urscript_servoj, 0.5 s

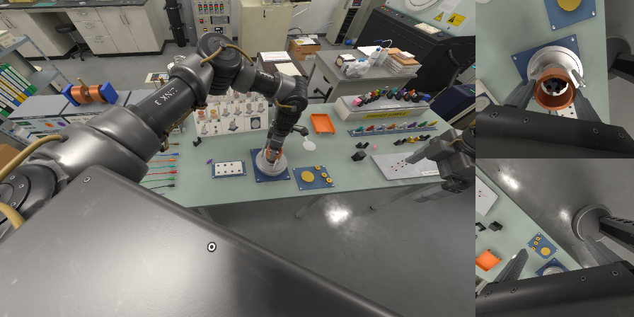R joints 130 39 -128 115 -68 22 -110, 480 -310 1181, 0 0 -100, -100 0 0, 110. L joints 94 1 -118 73 -65 12 -106, 573 57 986, 0 0 -100, -100 -1 0, 72. Torso joints 862. Base. Camera 116 30 1546, 51 23 -83, 41 -91 0
servoj([2.2652, 0.6864, -2.2312, 2.0085, -1.1852, 0.3913, -1.9208]) # right
rq_move(0) # right
servoj([1.6450, 0.0155, -2.0539, 1.2689, -1.1303, 0.2091, -1.8515]) # left
rq_move(89) # left
set_torso([0.862])
set_base([0.000, 0.000, 0.0000])

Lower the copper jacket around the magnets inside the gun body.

servoj([2.2660, 0.6873, -2.2309, 2.0110, -1.1853, 0.3904, -1.9193]) # right
servoj([1.6267, 0.0105, -2.0621, 1.2558, -1.1185, 0.1990, -1.8565]) # left
rq_move(108) # left
set_base([0.000, 0.000, -0.0001])
